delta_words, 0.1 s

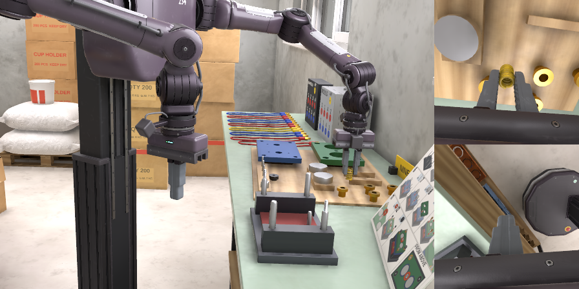R -68 325 852, 0 100 0, -86 0 51, 0. L 411 414 1318, 0 100 -1, 100 0 -1, 19. Base. Camera 491, 1 26 97, 100 -3 0

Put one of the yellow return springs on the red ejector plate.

R right 0 open 1 L left 11 up 37 near 18 tipaway 0 close 9 B500500500
